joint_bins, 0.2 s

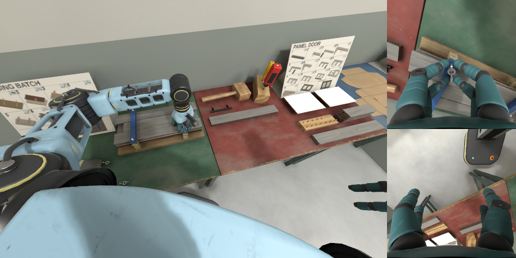R joints 81 121 -62 139 109 -99 -69, 245 -402 291, 0 0 -100, 0 100 0, 112, tips 19 -66 131, 19 66 131, -19 66 131, -19 -66 131. L joints 61 45 -73 113 70 -94 28, 419 148 119, 0 0 -100, -80 60 0, 6, tips 19 11 131, 19 -11 131, -19 -11 131, -19 11 131. Torso joints 733. Base. Head 16 58. Camera 118 18 619, 51 15 -85, 27 -96 0

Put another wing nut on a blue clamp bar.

128 128 128 128 128 128 128 255 128 128 128 128 128 128 128 128 128 128 128 128 128 128 128 128 128 128 128 30 128 129 128 128 128 128 128 128 128 128 128 128 128 128 128 128 128 128
